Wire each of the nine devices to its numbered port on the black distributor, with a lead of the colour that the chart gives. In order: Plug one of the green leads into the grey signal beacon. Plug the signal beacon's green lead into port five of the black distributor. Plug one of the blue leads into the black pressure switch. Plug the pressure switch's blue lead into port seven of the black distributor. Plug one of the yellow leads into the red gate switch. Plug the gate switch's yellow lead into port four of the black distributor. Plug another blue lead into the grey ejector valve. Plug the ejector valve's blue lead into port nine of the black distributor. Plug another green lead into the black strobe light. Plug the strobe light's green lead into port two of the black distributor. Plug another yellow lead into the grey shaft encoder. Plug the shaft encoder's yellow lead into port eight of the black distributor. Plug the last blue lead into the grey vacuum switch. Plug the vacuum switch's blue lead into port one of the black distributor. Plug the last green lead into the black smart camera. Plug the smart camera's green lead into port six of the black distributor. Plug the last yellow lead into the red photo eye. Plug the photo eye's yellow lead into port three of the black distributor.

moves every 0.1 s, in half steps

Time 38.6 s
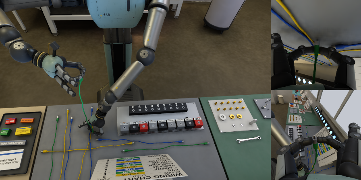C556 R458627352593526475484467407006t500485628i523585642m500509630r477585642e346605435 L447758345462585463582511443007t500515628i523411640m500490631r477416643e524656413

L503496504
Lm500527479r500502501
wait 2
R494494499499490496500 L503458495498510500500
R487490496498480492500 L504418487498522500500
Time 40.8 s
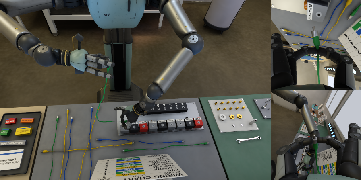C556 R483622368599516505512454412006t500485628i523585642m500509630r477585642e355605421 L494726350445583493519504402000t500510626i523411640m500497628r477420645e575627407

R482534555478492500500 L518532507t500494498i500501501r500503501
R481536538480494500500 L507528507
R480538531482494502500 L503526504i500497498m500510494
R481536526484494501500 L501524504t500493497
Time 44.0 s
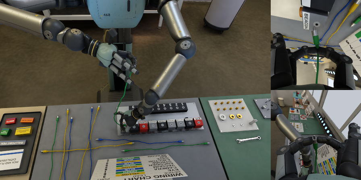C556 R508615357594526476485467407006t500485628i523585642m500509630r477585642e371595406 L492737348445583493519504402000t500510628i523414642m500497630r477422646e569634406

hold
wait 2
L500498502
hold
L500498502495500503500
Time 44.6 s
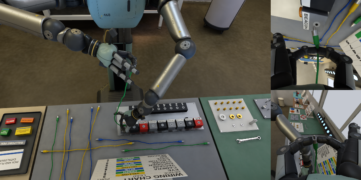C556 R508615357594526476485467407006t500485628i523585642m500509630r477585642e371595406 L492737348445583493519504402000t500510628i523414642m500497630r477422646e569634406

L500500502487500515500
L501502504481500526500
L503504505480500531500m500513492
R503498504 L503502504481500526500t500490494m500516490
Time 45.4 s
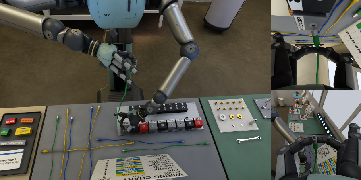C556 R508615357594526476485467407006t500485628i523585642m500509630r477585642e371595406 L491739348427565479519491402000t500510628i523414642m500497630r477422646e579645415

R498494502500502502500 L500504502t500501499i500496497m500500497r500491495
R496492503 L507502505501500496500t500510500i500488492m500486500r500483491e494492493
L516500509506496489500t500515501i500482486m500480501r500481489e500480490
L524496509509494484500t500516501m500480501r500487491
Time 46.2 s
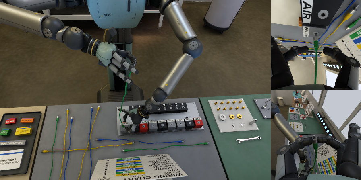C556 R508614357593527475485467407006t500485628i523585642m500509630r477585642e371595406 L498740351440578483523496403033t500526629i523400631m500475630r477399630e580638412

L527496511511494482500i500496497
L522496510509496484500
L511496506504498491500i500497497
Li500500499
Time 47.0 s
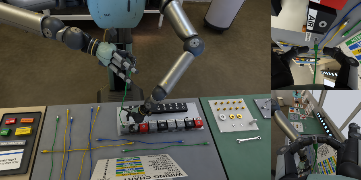C556 R508614357593527475485467407006t500485628i523585642m500509630r477585642e371595406 L503740352449585486526500403032t500526629i523398629m500476630r477397629e580634411

L479512496503506495500i500499500
L474514493505506493500
L474514493505508493500
L474512495505508493500
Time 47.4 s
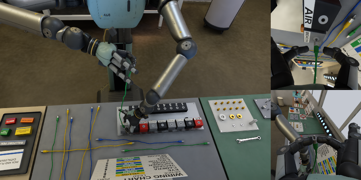C556 R508614357593527475485467407006t500485628i523585642m500509630r477585642e371595406 L497744350453588492520502402032t500526629i523398630m500476630r477397629e571635407

L477512497505508493500
L487506498
hold
hold
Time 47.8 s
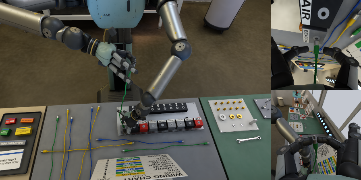C556 R508614357593527475485467407006t500485628i523585642m500509630r477585642e371595406 L495745350455589495518503402032t500526629i523399630m500476630r477397629e564636405

Lt500498500m500502500
L500498502t500495500m500505500
hold
Lt500496500m500505500
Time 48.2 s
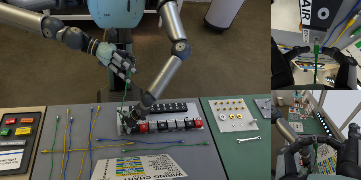C556 R508614357593527475485467407006t500485628i523585642m500509630r477585642e371595406 L495745350455589495518503402024t500522629i523399630m500480630r477397629e564636405

Lt500497500m500505500
Lm500505500
Lt500497500m500505500
Lt500496500m500505500
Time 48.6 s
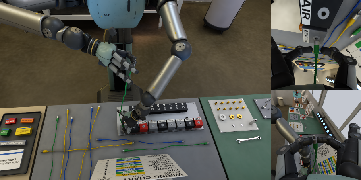C556 R508614357593527475485467407006t500485628i523585642m500509630r477585642e371595406 L495745350455589495518503402016t500520629i523399630m500485630r477397629e564636405

Lm500505500
Lt500496499m500505500
Lt500496499m500505500
Lt500500499m500501499
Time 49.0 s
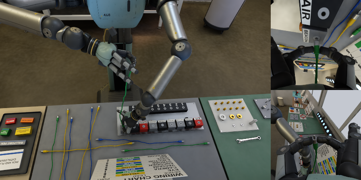C556 R508614357593527475485467407006t500485628i523585642m500509630r477585642e371595406 L495745350455589495518503402010t500517629i523399630m500489631r477397629e564636405

Lt500494496i500501500m500510493r500503503
Lt500488492i500503503m500520486r500506505
Lt500483489i500506505m500525481
Li500507505r500506505
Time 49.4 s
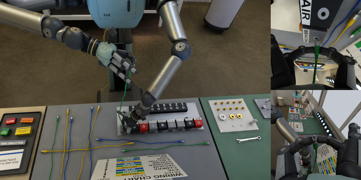C556 R508614357593527475485467407006t500485628i523585642m500509630r477585642e371595406 L495745350455589495518503402007t500515628i523403634m500491630r477403634e564636405

Lt500483490i500507505m500525481r500506505
Lt500485491i500507505m500524483r500507505
Lt500488494i500507504m500519488
Lt500492496i500507504m500515492r500507504
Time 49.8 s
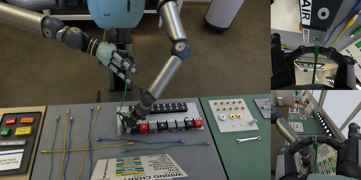C556 R508614357593527475485467407006t500485628i523585642m500509630r477585642e371595406 L495745350455589495518503402007t500515628i523412640m500490630r477410639e564636405

Lt500493496i500506504m500513492r500507504
Li500506503r500507504
R497500507498498498500 L503498504499500504500m500514491r500507504
R485508515491492498500 L505494505497500515500t500492496i500501500
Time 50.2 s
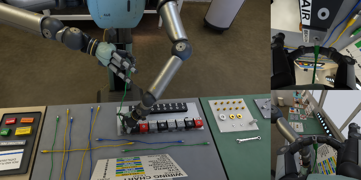C556 R507615358594526476486466407006t500485628i523585642m500509630r477585642e370595407 L495745350453588494518503402007t500515628i523419644m500490630r477417643e565636405

R474516524487486498500 L506492507497502523500i500502501m500515491r500504502
R471518526487484498500 L507492507495502526500t500491495i500503501m500516489
R470518524487484496500 L507492505495502524500t500490495i500503501m500517489
R472518524485484497500 L505498505495500517500r500502500
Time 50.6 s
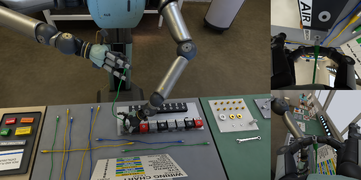C556 R500619363596522485496457410006t500485628i523585642m500509630r477585642e364600411 L496743351438578492516503401007t500515628i523422645m500490630r477420645e573640409

R470518524485484499500 L503504504498500511500i500501500m500518488
R470518524487484498500 L503508504t500489494m500518487r500502500
R470518524487484496500 L500508502m500519487
R471518526487484498500e483506518 L500510502
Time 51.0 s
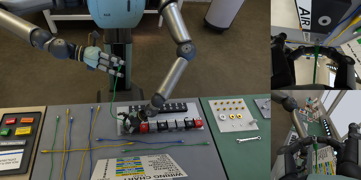C556 R494623368598519494505448415006t500485628i523585642m500509630r477585642e359603416 L496745351436576492516503401007t500515628i523422645m500490630r477423645e574642410

R472518524487484498500 L503514504t500488493m500521485
R474518524487482498500 L505516505500500500500t500486492m500523483
R472520524487482498500 L507520505t500485491m500525481
R472518522485484497500 L507524507t500484491m500526480
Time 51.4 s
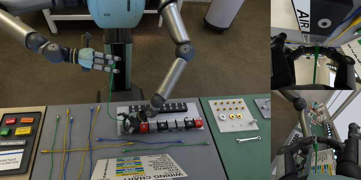C556 R487627373598517505514440422006t500485628i523585642m500509630r477585642e356605420 L496747351435576492515502401007t500515628i523422645m500490630r477423645e572643411

R477514519487486498500 L509526506
R490508510
L509518506t500484490m500526481
hold
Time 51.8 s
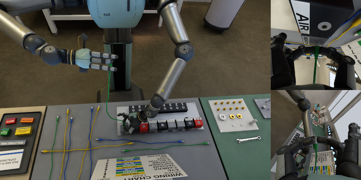C556 R484629375598517509518436425006t500485628i523585642m500509630r477585642e354606421 L495747351435576491515502401007t500515628i523422645m500490630r477423645e572644411

hold
hold
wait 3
R506498499
hold
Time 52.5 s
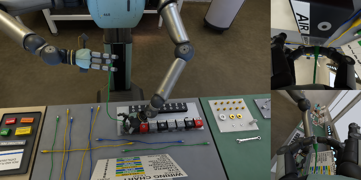C556 R485629375598517509518436425006t500485628i523585642m500509630r477585642e355606421 L495747351435576492515502401007t500515628i523422645m500490630r477423645e572644411

hold
hold
L507512505
L505508505
L503502504
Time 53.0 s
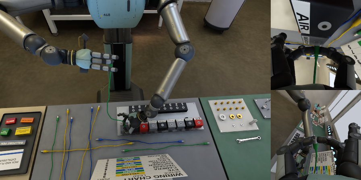C556 R485629375598517509518437425006t500485628i523585642m500509630r477585642e355606421 L495747351436576492515502401007t500515628i523422645m500490630r477423645e572644411

L501498504
L501496504
hold
Lt500487492i500501501m500522485r500501501
Lt500490494i500503501m500517489r500502502
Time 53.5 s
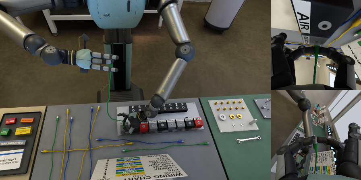C556 R485629375598517509518437425006t500485628i523585642m500509630r477585642e355606421 L496747351436576492516503401007t500515628i523423645m500491630r477423645e572644411

Lt500491495i500502501m500515490r500501501
L500498502i500501500
Lt500495498i500499500m500508496
Lt500499500m500501500r500499499
Lt500501500m500500501
Lm500500499
Lt500501499m500500499
Lt500501499m500499499
Lt500505500i500498499m500495500r500498500
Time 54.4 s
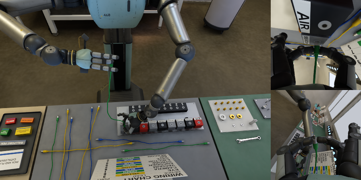C556 R485629375598517509518437425006t500485628i523585642m500509630r477585642e355606421 L496747351436576492516503401011t500517628i523423646m500489631r477423645e572644411

Lt500509500i500486493m500490500r500489494
Li500481489r500486492
Lt500503501i500481488m500494500r500486492
Lt500499501m500498500r500487492
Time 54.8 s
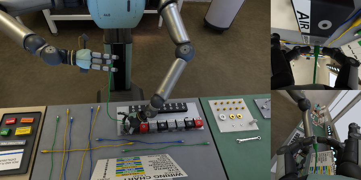C556 R485629375598517509518437425006t500485628i523585642m500509630r477585642e355606421 L495747351436576492516503401027t500524628i523407637m500480631r477411639e572644411

Li500491493r500490493
L511488504t500501500i500494495m500498500r500491493
L528468507t500503500m500497500
L542452504t500503500m500497500
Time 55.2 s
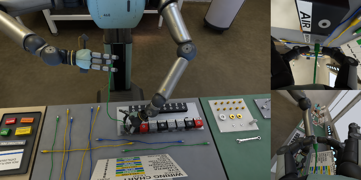C556 R485629375598517509518437425006t500485628i523585642m500509630r477585642e355606421 L498744351436576492516503401028t500524629i523399630m500478631r477400631e576641411

L547444499i500499499r500498498e540458506
L551440492e533454502
L554436485
R506508511493500495500 L550428484
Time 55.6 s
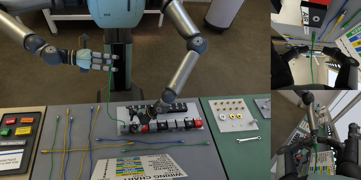C556 R485629375598517509518436425006t500485628i523585642m500509630r477585642e355605421 L509731349436576492516502401031t500525629i523398629m500476631r477398629e585632413

R514524530478500492500 L540418484
R521536543469500488500 L529406484
R524536548467500486500 L518400488
R524536546467500486500 L513398491
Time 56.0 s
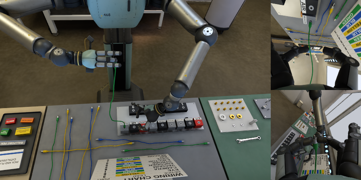C556 R489635382599511506512422439006t500485628i523585642m500509630r477585642e354610422 L516712345436576491516502401031t500525629i523398629m500476631r477398629e592620414

R521536545467500486500 L512398489
R523538544467500486500e510526488 L515400493
R524540546467500488500e515526485 L519408502502502500500
R524538548465500489500e515530485 L524424520504504499500
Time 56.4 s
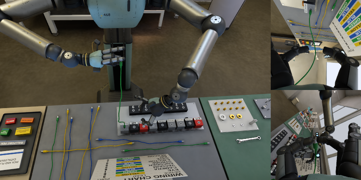C556 R494643391600502505504408461006t500485628i523585642m500509630r477585642e356616420 L519691344436576492516503401031t500525629i523398629m500476631r477398629e596609417

R524538546467500486500e517534482 L531444543506504499500
R524538546467500486500e521538482 L540462565509506496500
R524536546467500488500 L545478583511508496500
R523538544467500488500 L547488592512508498500e542478547
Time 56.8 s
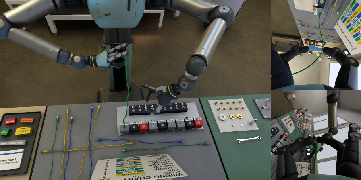C556 R499652401600494505495401485006t500485628i523585642m500509630r477585642e359624417 L527682356438578499512508401031t500525629i523398629m500476631r477398629e604602425

R523538542467500486500 L548494596514508497500
R523540542465500487500 L548492596513510495500
R524540538467500486500 L548492594513510495500
R524542536467500486500 L548492596513510495500
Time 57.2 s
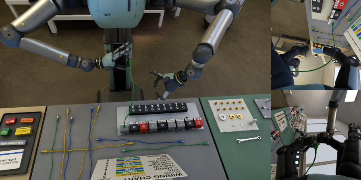C556 R504660410598485509484402510006t500485628i523585642m500509630r477585642e366634413 L538681377440579510506517402032t500525629i523398629m500476631r477398629e614599437

R523542532467500488500 L548492596513510495500
R524544530467500488500e543540481 L544498597513508495500
R526546527467500488500e547540480 L535506593513508495500
R526548525467500486500e548542484 L522516589513510495500
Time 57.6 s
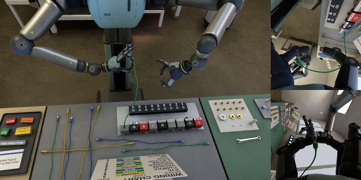C556 R510670416597478513475409534006t500485628i523585642m500509630r477585642e375643410 L547680398443580520501526403032t500525629i523398629m500476631r477398629e620599449

R524550520465500487500 L509528586513510493500
R524550518467500488500 L494540581511508494500
R524552518467500488500 L483550579511508494500e500512500
R524552518467500488500 L475552570511510494500
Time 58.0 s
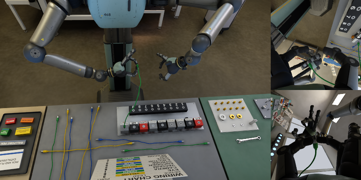C556 R516681420594473520466424556006t500485628i523585642m500509630r477585642e386652408 L547689416448580531497534406031t500525629i523398629m500476631r477398629e622602453

R526550515467500488500 L469548557511512496500
R526552515467500486500 L460540537507516496500
R523550514467500486500 L452526506504520497500
R517550515467500488500 L442516487502524500500
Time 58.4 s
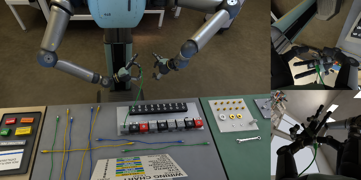C556 R521693424591470528459444572006t500485628i523585642m500509630r477585642e397661409 L539698424455579541487540409031t500525629i523398629m500476631r477398629e618604443

R510550510467500488500 L440512477500526500500
R506550507467500488500 L440510475498526500500
R503550505465500489500 L440510475500526500500
R499538504474500491500 L454508483500518500500e441498440
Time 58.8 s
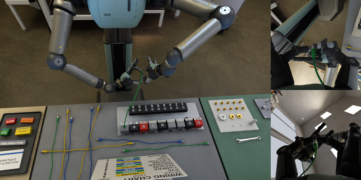C556 R523704425588469536455468583006t500485628i523585642m500509630r477585642e406667410 L527700418464579550469540414031t500525629i523398629m500476631r477398629e604605425

R498518502 L476504493498508500500
hold
hold
R500498502500500500500
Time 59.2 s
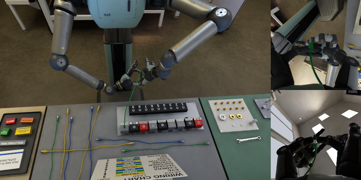C556 R523706425587469537454473585006t500485628i523585642m500509630r477585642e407668411 L524701417465579550466539415031t500525629i523398629m500476631r477398629e601604421

hold
hold
L496498501
hold
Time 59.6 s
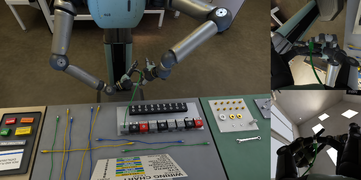C556 R523706425587469537454473585006t500485628i523585642m500509630r477585642e407669411 L524701417465579550466539415031t500525629i523398629m500476631r477398629e601604421

R499498504
hold
hold
hold
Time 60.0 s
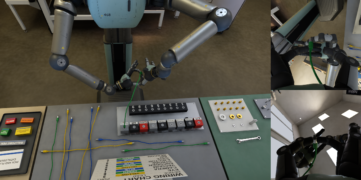C556 R523706425587469537454473585006t500485628i523585642m500509630r477585642e407669411 L524701417465579550466539415031t500525629i523398629m500476631r477398629e601604421

L495504515502500500500
L489510529504498501500
L486512533505498503500
L488510531505498505500
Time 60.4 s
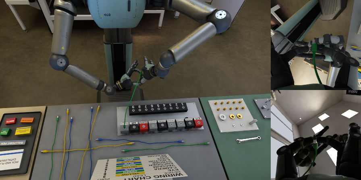C556 R523706425587469537454473585006t500485628i523585642m500509630r477585642e407669411 L522703422464577552466541416031t500525629i523398629m500476631r477398629e601606422

L492506520
hold
hold
Lt500497500m500502500
Lt500494500m500505500
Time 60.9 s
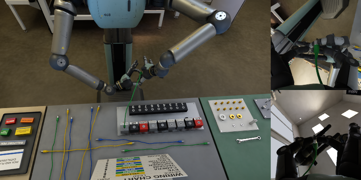C556 R523706425587469537454473585006t500485628i523585642m500509630r477585642e407669411 L521704424463576553466542416030t500525629i523398629m500477631r477398629e602608422

hold
Lm500505500
Lm500505500
Lt500498500m500505500
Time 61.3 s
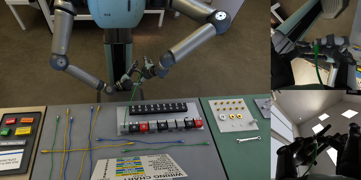C556 R523706425587469537454473585006t500485628i523585642m500509630r477585642e407669411 L521704424463576553466542416019t500520629i523398629m500483631r477398629e602608422

Lt500497500m500505500
Lt500497500m500505500
Lt500496500m500505500
Lt500496500m500505500
Lt500496500m500502500
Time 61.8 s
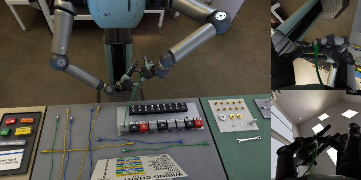C556 R523706425587469537454473585006t500485628i523585642m500509630r477585642e407669411 L521704424463576553466542416010t500516630i523398629m500489631r477398629e602608422

Lt500498498m500505497
Lt500492494i500504504m500515490r500503503
Lt500486489i500506505m500524482r500505505
Lt500484488i500506505m500525480r500506505
Lt500483490i500506505m500526481r500506505
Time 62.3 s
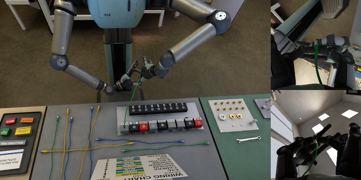C556 R523706425587469537454473585006t500485628i523585642m500509630r477585642e407668411 L521704424463576553466542416007t500515628i523403634m500490630r477401632e602608422

Li500506505r500506505
Li500507505r500507505
Lt500484489m500527480
Rt500512493m500479486 Lr500506504
